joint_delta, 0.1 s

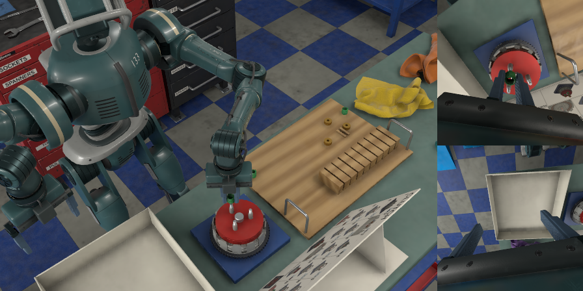R joints -7 118 26 105 -58 99 -155, 360 -389 1187, 0 0 -100, 0 100 0, 110. L joints 85 8 -75 73 81 -102 15, 511 0 1020, 0 0 -100, 74 67 0, 20. Torso joints 416. Base. Camera 1023 -509 2032, -49 46 -74, 73 68 -6

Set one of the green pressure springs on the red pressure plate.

L487502494502491510499494 B500500500
